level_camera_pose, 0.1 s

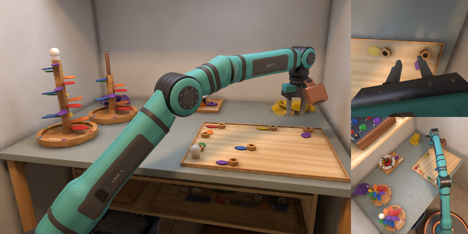R 473 370 1115, 0 100 1, 100 0 0, 42. Base. Camera 456, -1 31 95, 100 4 0
R618593529500600501600500500042 B500500500

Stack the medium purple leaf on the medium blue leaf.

R629598525500600500600500497042
